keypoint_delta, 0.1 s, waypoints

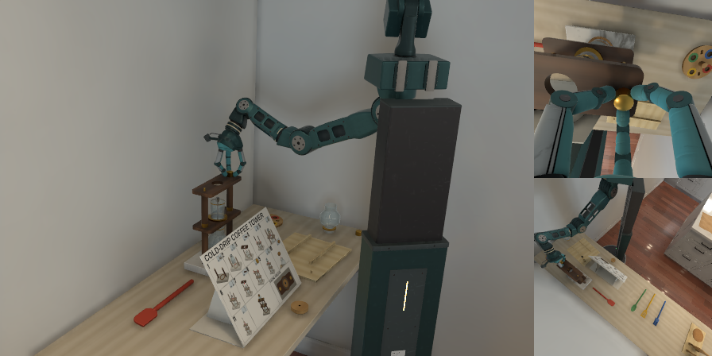R -115 763 2082, 0 100 0, 77 0 64, 25, tips 0 -20 150, 18 10 151, -19 11 151. Base. Camera 1094, 1 35 94, 100 -3 0

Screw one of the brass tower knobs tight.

R500499501521501512478501485t500515493i480488488m523487487 B500500500
